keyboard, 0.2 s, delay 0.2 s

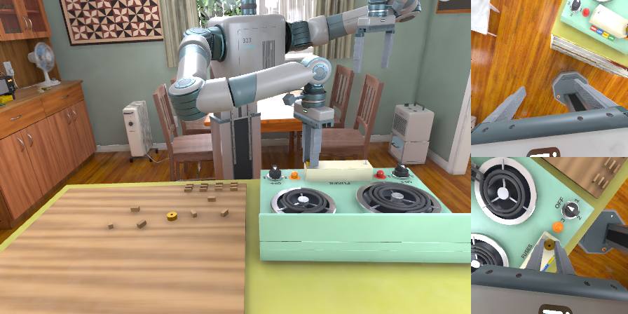R 200 388 836, 0 100 -1, -36 1 93, 27. L 476 178 1144, 0 100 0, -88 0 -47, 128. Base. Camera 507, -2 40 92, 100 5 0

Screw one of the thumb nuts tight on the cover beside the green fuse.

R> q23 z15
